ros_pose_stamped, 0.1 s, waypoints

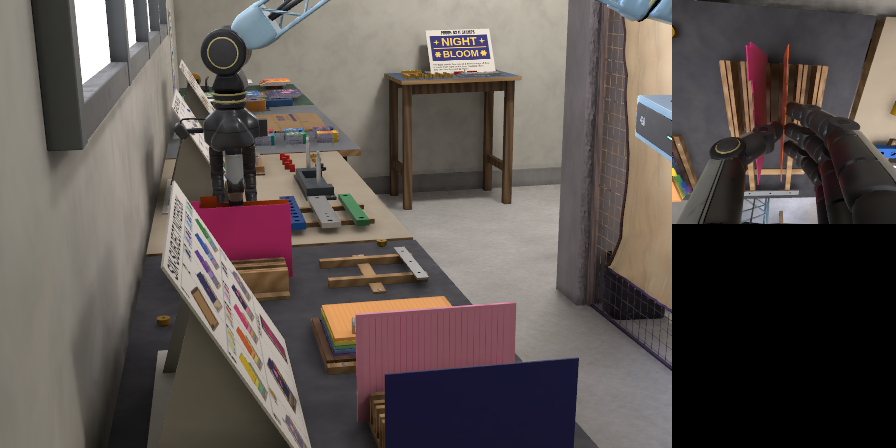R 920 30 152, 1 -5 -100, 25 -97 5, 0, tips 0 -12 177, 30 9 179, 0 9 179, -30 10 179. Camera 561 1594 526, 11 -96 -26, -99 -10 -2
pose: {position: {x: 0.9199, y: 0.0301, z: 0.1521}, orientation: {x: 0.992, y: 0.125, z: 0.001, w: 0.025}}
gripper: {position: 0.0000}
thumb: {thumb_x: 0.0000, thumb_y: -0.0121, thumb_z: 0.1766}
index: {index_x: 0.0303, index_y: 0.0092, index_z: 0.1788}
middle: {middle_x: 0.0000, middle_y: 0.0094, middle_z: 0.1788}
ring: {ring_x: -0.0303, ring_y: 0.0096, ring_z: 0.1786}

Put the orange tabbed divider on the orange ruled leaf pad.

pose: {position: {x: 0.9201, y: 0.0306, z: 0.1987}, orientation: {x: 0.992, y: 0.124, z: 0.004, w: 0.025}}
thumb: {thumb_x: 0.0000, thumb_y: 0.0078, thumb_z: 0.1652}
index: {index_x: 0.0303, index_y: -0.0009, index_z: 0.1735}
middle: {middle_x: 0.0000, middle_y: -0.0003, middle_z: 0.1735}
ring: {ring_x: -0.0303, ring_y: 0.0001, ring_z: 0.1731}
